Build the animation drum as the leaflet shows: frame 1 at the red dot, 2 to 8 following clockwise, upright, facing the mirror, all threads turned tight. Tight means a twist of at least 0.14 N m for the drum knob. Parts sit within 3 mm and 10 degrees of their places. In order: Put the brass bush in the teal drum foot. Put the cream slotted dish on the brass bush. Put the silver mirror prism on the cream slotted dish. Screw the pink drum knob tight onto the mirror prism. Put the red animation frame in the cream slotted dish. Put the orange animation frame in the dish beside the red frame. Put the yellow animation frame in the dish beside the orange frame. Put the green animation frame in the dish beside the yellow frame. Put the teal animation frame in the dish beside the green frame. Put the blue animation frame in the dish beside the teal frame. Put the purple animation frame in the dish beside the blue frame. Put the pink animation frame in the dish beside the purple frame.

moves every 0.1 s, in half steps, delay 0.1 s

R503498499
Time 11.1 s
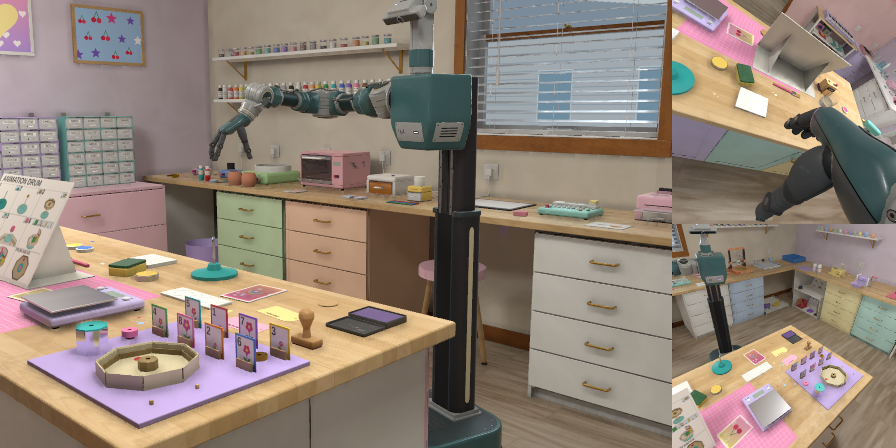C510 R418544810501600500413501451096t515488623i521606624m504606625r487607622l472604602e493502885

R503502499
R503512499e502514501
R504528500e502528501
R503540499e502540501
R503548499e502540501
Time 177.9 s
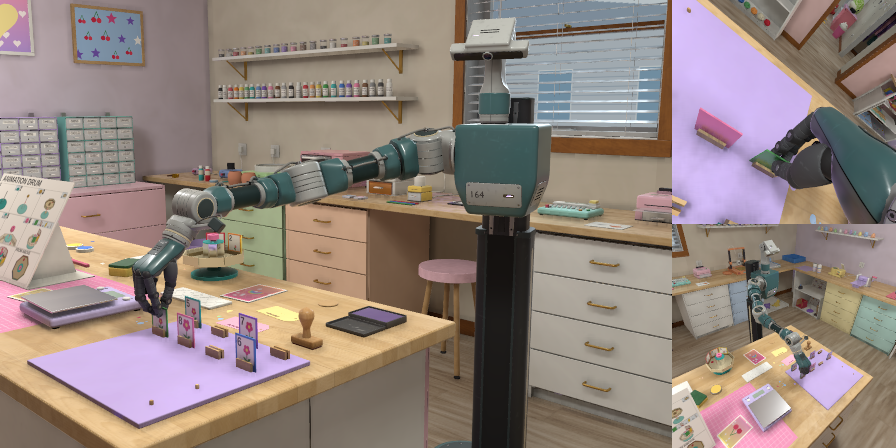C510 R413604585500600500431500427000t515538625i524551626m506552625r490540565l479539559e483550666

R503448503r500500497
R503416503i497492497m499494497r500500497l501500497
R505392503e491450500
R508384521502508501500r500500497e486448525
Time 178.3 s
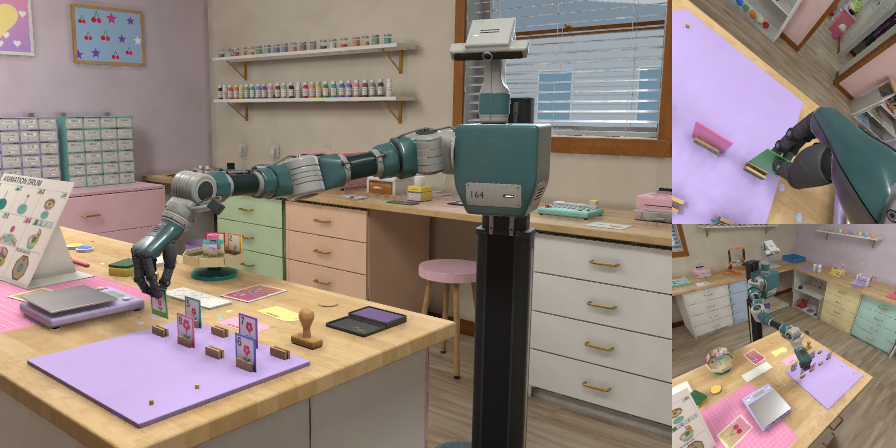C510 R412592586500600499431500427000t515540624i524552626m506552625r490540561l479539556e482546668

R512390550502516501500m500493497r500501497l500500498e479458554
R516424589504530502500e477478593
R521462617504542502500e480492614
R524492634506548501500t502514495r500501498l500501498e490500621
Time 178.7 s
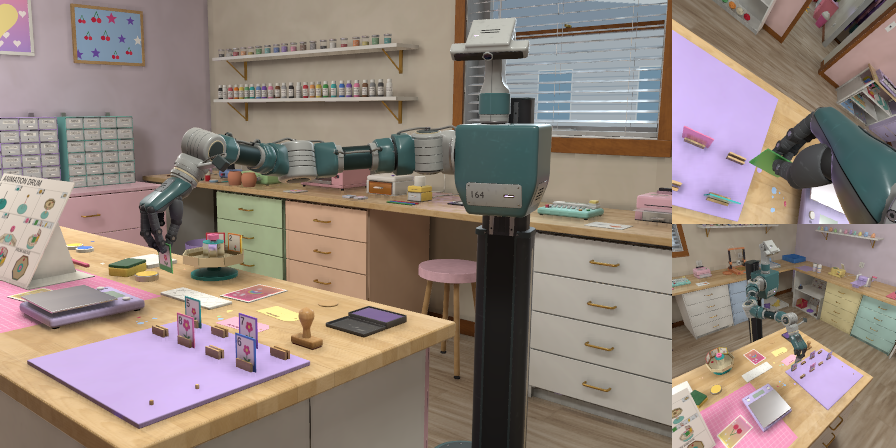C510 R414573598499600501421500439000t515540624i523552626m506552625r490540558l479539553e478538680

R525500637504548500500e498498614
R524500634506548501500e505490604
R524500634506550501500r499501499l500501499
R524500634506550501500
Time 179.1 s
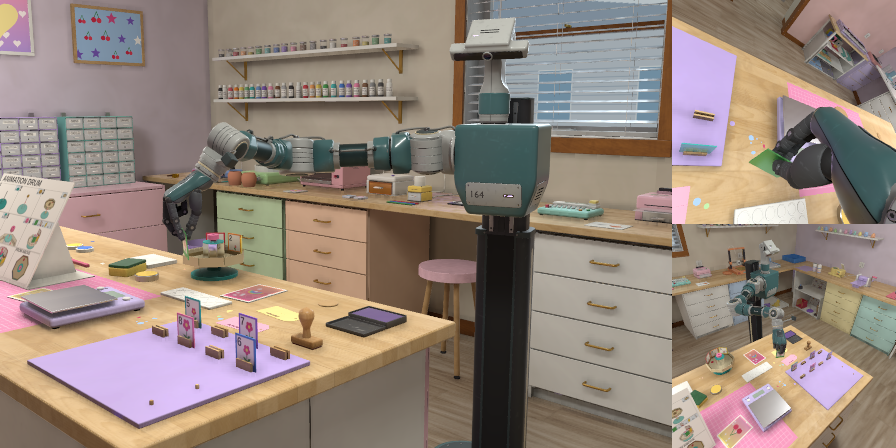C510 R419573626498600505405500469000t515540624i523551626m506552625r490541557l479540551e477536705

R523500636506548501500
R523500636505548503500
R523500636505548503500
R523500636506550501500r500501499l500501500
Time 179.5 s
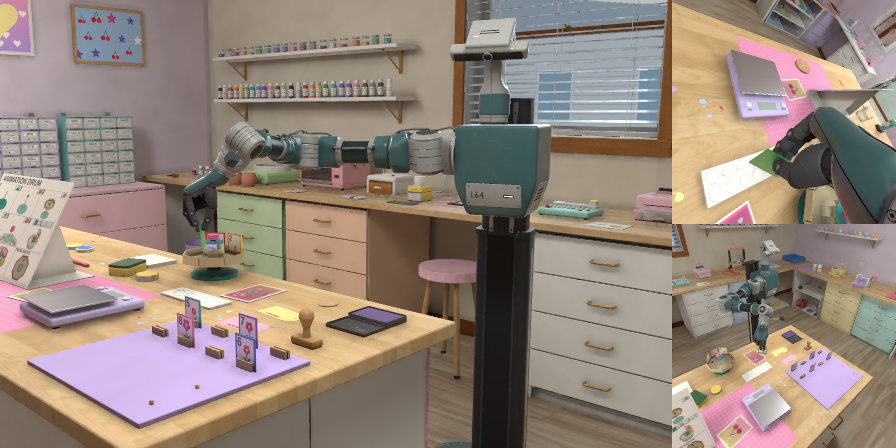C510 R422573651499600508400499499000t515540624i523551626m506552625r490542556l478541551e481534724

R521500635506550501500
R522500634506550501500
R523500636506548501500
R521500631504544500500
